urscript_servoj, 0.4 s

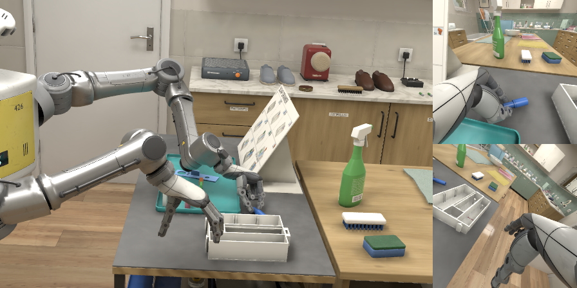R joints 74 43 -48 85 -118 75 -150, 711 -63 134, 2 1 -100, 93 37 2, 104, tips 9 -10 133, 25 112 135, 7 113 135, -11 113 131. L joints 73 76 -101 110 21 -50 154, 720 370 16, 45 -35 -82, -61 -79 0, 2, tips 16 -36 134, 17 -61 135, 7 -47 76, -11 -43 68. Torso joints 644. Base. Camera 1211 -1119 760, -37 87 -33, 91 41 6
servoj([1.2831, 0.7448, -0.8456, 1.4783, -2.0611, 1.3050, -2.6098]) # right
rq_move(0) # right
set_thumb([0.009, -0.010, 0.133]) # right
set_index([0.025, 0.112, 0.135]) # right
set_middle([0.007, 0.113, 0.135]) # right
set_ring([-0.011, 0.113, 0.131]) # right
servoj([1.2698, 1.3278, -1.7664, 1.9131, 0.3703, -0.8737, 2.6898]) # left
rq_move(251) # left
set_thumb([0.016, -0.036, 0.134]) # left
set_index([0.017, -0.061, 0.135]) # left
set_middle([0.007, -0.047, 0.076]) # left
set_ring([-0.011, -0.043, 0.068]) # left
set_torso([0.644])
set_base([0.000, 0.000, 0.0000])

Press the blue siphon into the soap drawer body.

servoj([1.2800, 0.7444, -0.8469, 1.4794, -2.0635, 1.3022, -2.6090]) # right
servoj([1.2764, 1.3292, -1.7720, 1.9144, 0.3714, -0.8737, 2.6907]) # left
rq_move(254) # left
set_thumb([0.016, -0.046, 0.131]) # left
set_index([0.019, -0.053, 0.132]) # left
set_middle([0.007, -0.047, 0.073]) # left
set_ring([-0.011, -0.045, 0.063]) # left
set_torso([0.646])
set_base([0.000, 0.000, 0.0003])
